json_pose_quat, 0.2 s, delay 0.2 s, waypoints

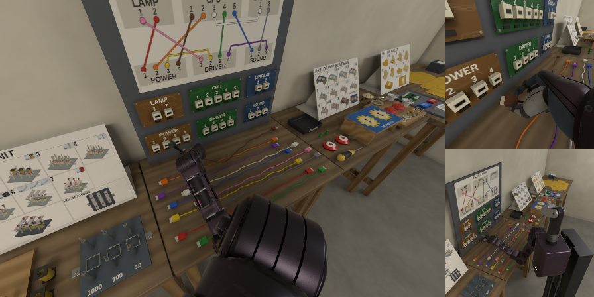R 444 -511 962, 67 -22 -71, -29 -96 3, 7, tips 13 26 105, 19 52 106, 5 38 52, -9 36 47, -18 35 43. Base. Head -65 43. Camera 86 -78 1495, 31 -66 -68, -90 -43 0
{"arm": {"position": [0.444, -0.511, 0.962], "rotation": [0.070, 0.915, -0.129, 0.375], "gripper": 0.007, "thumb": [0.013, 0.026, 0.105], "index": [0.019, 0.052, 0.106], "middle": [0.005, 0.038, 0.052], "ring": [-0.009, 0.036, 0.047], "little": [-0.018, 0.035, 0.043]}, "base": [0.000, 0.000, 0.000], "head": [-1.129, 0.752]}

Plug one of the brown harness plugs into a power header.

{"arm": {"position": [0.443, -0.531, 0.974], "rotation": [0.121, 0.892, -0.252, 0.355], "gripper": 0.000, "thumb": [0.018, 0.039, 0.101], "index": [0.015, 0.038, 0.101], "ring": [-0.009, 0.035, 0.047], "little": [-0.018, 0.035, 0.042]}, "base": [0.000, 0.000, 0.001], "head": [-1.127, 0.752]}
